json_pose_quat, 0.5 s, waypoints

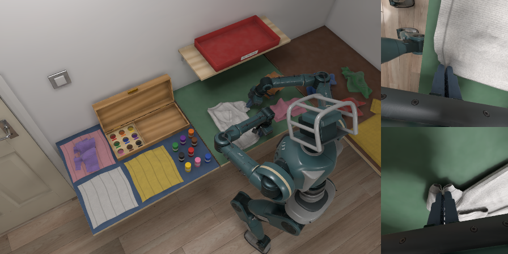R 488 -203 41, 21 24 -95, -73 68 0, 4. L 310 -106 22, -1 -3 -100, 97 -24 0, 3. Base. Camera -69 864 1570, 38 -39 -84, -70 -72 2
{"right": {"position": [0.488, -0.203, 0.041], "rotation": [0.147, -0.396, 0.904, 0.066], "gripper": 0.004}, "left": {"position": [0.310, -0.106, 0.022], "rotation": [0.011, 0.787, 0.617, -0.014], "gripper": 0.003}, "base": [0.000, 0.000, 0.000]}

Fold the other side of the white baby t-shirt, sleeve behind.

{"right": {"position": [0.494, -0.182, 0.071], "rotation": [0.090, -0.485, 0.869, 0.045], "gripper": 0.005}, "left": {"position": [0.313, -0.095, 0.036], "rotation": [0.037, 0.785, 0.616, -0.050], "gripper": 0.002}, "base": [0.000, 0.000, 0.001]}
